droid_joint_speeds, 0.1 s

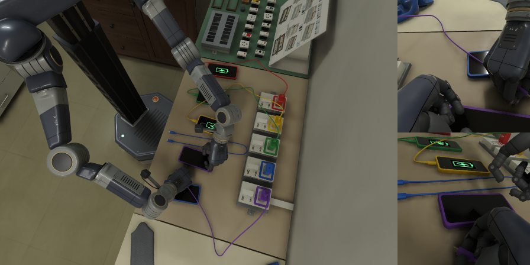R joints 35 63 -89 36 118 -76 -75, 524 -196 -4, -33 16 -93, 31 95 5, 0, tips 19 36 106, 19 54 107, 7 44 68, -10 40 60, -21 39 55. L joints -13 59 -21 29 49 -68 -17, 588 -93 52, -41 -20 -89, -71 68 18, 11, tips 17 -29 106, 18 -65 108, 7 -44 74, -10 -41 66, -21 -39 59. Torso joints 580. Base. Camera 727 -267 920, -24 27 -93, 81 59 -4

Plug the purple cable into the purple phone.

[0.00, 0.00, 0.00, -0.01, 0.00, 0.00, 0.00, 1.00, 0.000, 0.000, 0.000, 0.000, 0.000, 0.000, 0.000, 0.000, 0.000, 0.000, 0.000, 0.000, 0.000, 0.000, 0.000, 0.00, 0.00, 0.00, -0.01, 0.00, 0.00, 0.00, 0.89, 0.000, 0.000, 0.000, 0.000, 0.000, 0.000, 0.000, 0.000, 0.000, 0.000, 0.000, 0.000, 0.000, 0.000, 0.000, 0.000, 0.000, 0.000, 0.00]
